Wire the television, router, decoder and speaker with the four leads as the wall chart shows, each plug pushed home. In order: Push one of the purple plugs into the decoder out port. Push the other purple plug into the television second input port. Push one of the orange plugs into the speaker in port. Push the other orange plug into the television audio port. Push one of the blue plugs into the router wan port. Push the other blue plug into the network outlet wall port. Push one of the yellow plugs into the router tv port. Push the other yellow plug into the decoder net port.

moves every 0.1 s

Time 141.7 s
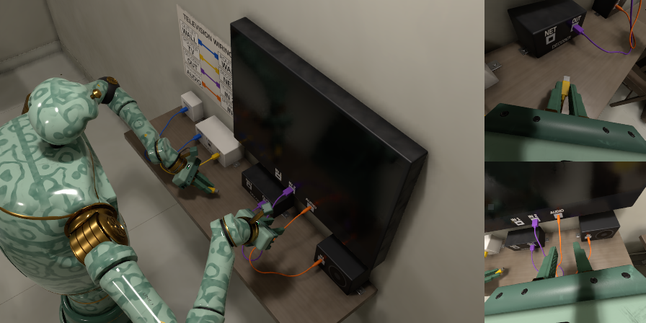C549 R526782439558564550565500424031e473753343 L477829509574565480475500403014e388773571

L518497496501480499500
L517498496501480499500
L517498496500481500500
L517499496500481500500
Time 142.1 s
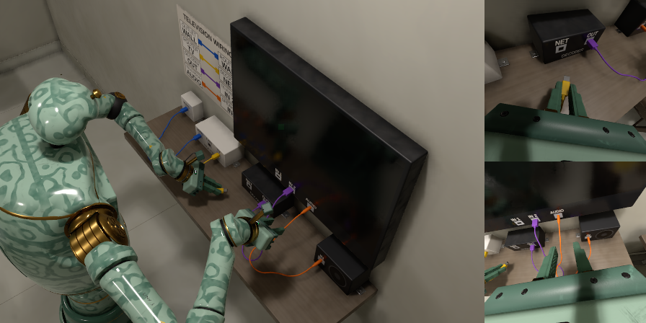C549 R526782439558564550565500424031e473753343 L484829508576564501502500400014e394782562

L517499496501481500500
L517499497501481500500
L516499497500481499500
L516499498500481499500
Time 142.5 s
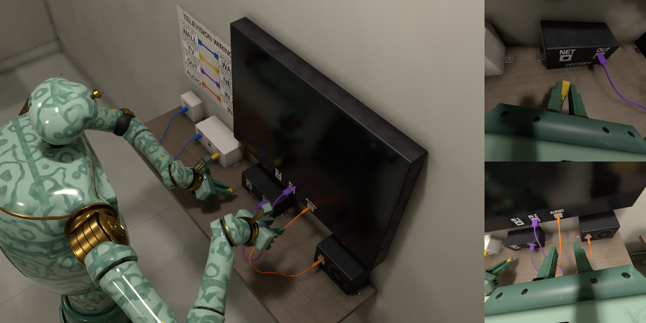C549 R526782439558564550565500424031e473753343 L491829507573564522529500404014e402790550

L516499498501481500500
L516500499501481500500
L515500500500482500500
L512500501500485500500
